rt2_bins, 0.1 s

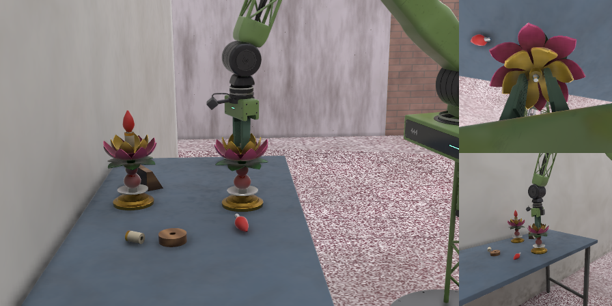R 744 -12 923, 1 -1 -100, 21 -98 1, 31. Base. Camera 1171 1495 1333, -24 -93 -26, -97 26 -2

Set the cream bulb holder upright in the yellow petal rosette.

0 131 129 139 129 127 141 178 128 128 128
